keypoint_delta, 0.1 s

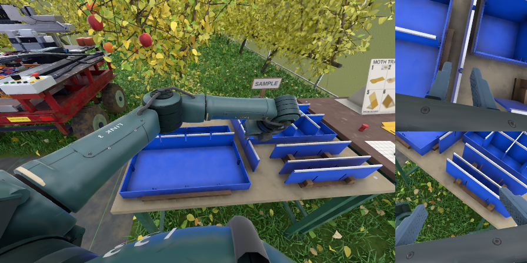R 485 230 101, -43 65 63, 59 -33 74, 110. L 211 371 402, -5 88 48, 100 1 8, 30. Base. Camera 475, 0 65 76, 100 0 0

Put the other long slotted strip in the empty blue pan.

R500500500 L500509505502500500502500500 B500500500
